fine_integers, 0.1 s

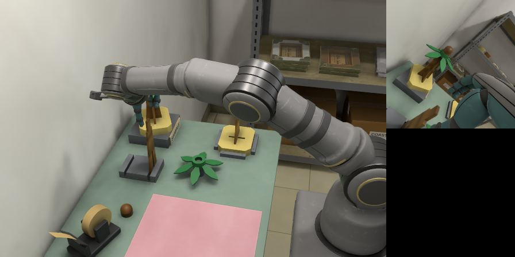R 565 -212 967, 0 -16 -99, -12 -98 16, 59, tips 12 3 104, 18 76 105, 3 75 105. Base. Camera 205 640 1586, 22 -78 -59, -97 -25 -3
56496,-21236,96726,29797,-1723,158,5935,1239,350,10433,1761,7567,10529,323,7523,10501,0,0,0

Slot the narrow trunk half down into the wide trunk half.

56504,-21193,96594,29796,-1721,154,5720,1239,550,10433,1760,7467,10529,323,7423,10501,3,-3,1
